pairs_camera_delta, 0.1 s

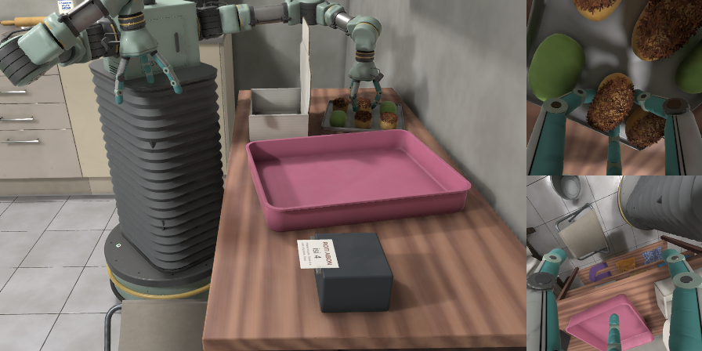R -286 -219 1167, 12 85 51, 76 -41 51, 142, tips 0 -82 147, 71 41 147, -71 41 147. L 329 -239 1566, 2 89 46, -63 37 -69, 55, tips 0 35 147, 31 -18 147, -30 -18 146. Base. Camera 1347, -2 -89 -46

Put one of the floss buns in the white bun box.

R: position x=+0 y=+0 z=+0 thumb thumb_x=+0 thumb_y=+0 thumb_z=+0 middle middle_x=+0 middle_y=+0 middle_z=+0 | L: position x=-9 y=-42 z=-8 rotation rx=+0.7 ry=-0.4 rz=+0.7 grip=-3 thumb thumb_x=+0 thumb_y=-2 thumb_z=+0 index index_x=-2 index_y=+1 index_z=-1 middle middle_x=+1 middle_y=+0 middle_z=+0 | base forward=+0 left=+0 turn_left=+0.0
